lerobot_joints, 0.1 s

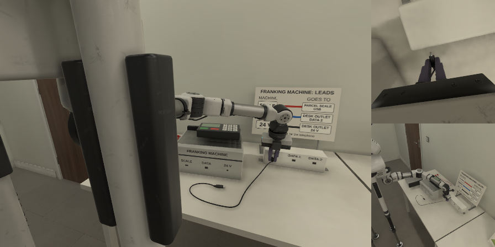R joints 2 86 97 67 102 79 108, 796 -368 58, 19 1 -98, 0 -100 -1, 11. Torso joints 626. Base. Camera -10 -258 455, 89 35 -30, 35 -93 -2
{"j1.pos": 2.1, "j2.pos": 86.2, "j3.pos": 97.1, "j4.pos": 67.4, "j5.pos": 101.6, "j6.pos": 78.8, "j7.pos": 108.4, "grip.pos": 10, "t1.pos": 626.0, "forward.pos": 0.0, "left.pos": 0.0, "turn_left.pos": 0.0}

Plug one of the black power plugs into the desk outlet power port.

{"j1.pos": 2.9, "j2.pos": 85.5, "j3.pos": 97.5, "j4.pos": 66.5, "j5.pos": 102.1, "j6.pos": 78.1, "j7.pos": 108.3, "grip.pos": 0, "t1.pos": 626.0, "forward.pos": -0.1, "left.pos": 0.0, "turn_left.pos": 0.0}
